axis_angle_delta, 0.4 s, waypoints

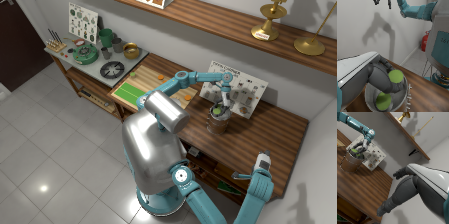R 381 -360 417, 23 13 -97, 84 48 26, 96, tips 15 -12 123, 21 106 124, 4 106 125. L 489 57 218, -53 0 -85, 0 100 0, 27, tips 15 -18 124, 15 -74 125, 6 -45 64. Base. Camera -64 -475 1296, 21 52 -83, 90 -44 -5

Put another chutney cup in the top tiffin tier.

right position: 0.0 0.0 0.0
left position: 0.0 0.1 -4.2; gripper: 1.2; thumb: 0.1 -0.6 -0.1; index: 0.0 0.5 -0.1; middle: 0.0 0.0 0.0
base: 0.0 0.0 0.0
